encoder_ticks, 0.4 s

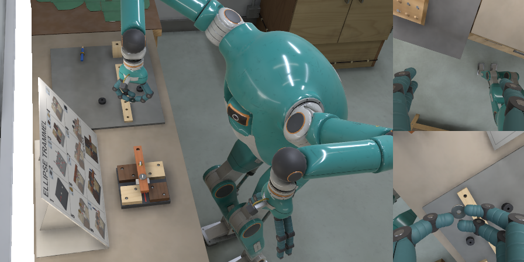R joints 136 79 -98 123 109 -78 113, 425 -188 100, 0 1 -100, 72 -69 -1, 9, tips 0 -15 129, 12 16 131, -12 6 129. L joints 67 133 -30 106 -53 95 -78, 353 463 239, 0 0 -100, 0 -100 0, 126, tips 0 75 145, 12 -74 147, -12 -74 147. Torso joints 376. Base. Camera 930 986 1339, -37 -57 -73, -89 46 9
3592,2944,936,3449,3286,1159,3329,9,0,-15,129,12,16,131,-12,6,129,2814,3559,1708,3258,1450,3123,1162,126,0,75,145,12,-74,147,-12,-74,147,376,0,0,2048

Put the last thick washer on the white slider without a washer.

3607,2744,971,3313,3325,1153,3262,0,0,-13,127,12,13,129,-12,5,130,2814,3559,1708,3259,1450,3123,1162,126,0,75,145,12,-74,147,-12,-74,147,376,0,0,2048
